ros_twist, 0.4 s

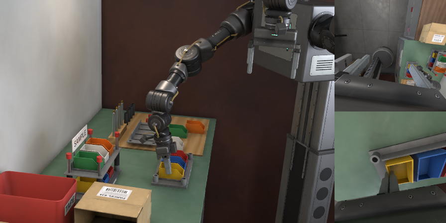R 521 -51 51, -18 11 -98, -50 -87 0, 2. L 400 370 546, 0 0 -100, 76 -65 0, 110. Base. Camera 1140 1410 840, -36 -87 -33, -93 37 4

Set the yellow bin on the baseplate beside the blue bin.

right_twist: {linear: {x: -0.001, y: -0.001, z: 0.001}, angular: {x: 0.00, y: 0.00, z: -0.02}}
right_gripper: {position: 0.017}
left_twist: {linear: {x: 0.000, y: 0.000, z: 0.000}, angular: {x: 0.00, y: 0.00, z: 0.00}}
left_gripper: {position: 0.110}
cmd_vel: {linear: {x: 0.000, y: 0.000}, angular: {z: 0.000}}
